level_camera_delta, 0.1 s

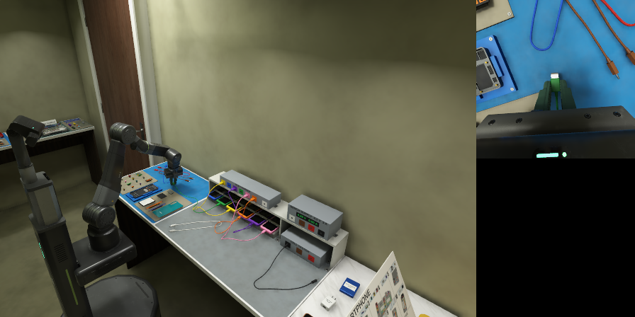R -418 981 1687, -14 97 22, 85 0 52, 15. Base. Camera 1013, 0 43 90, 100 -1 0

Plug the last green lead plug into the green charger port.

R525471478501509500485 B500500500
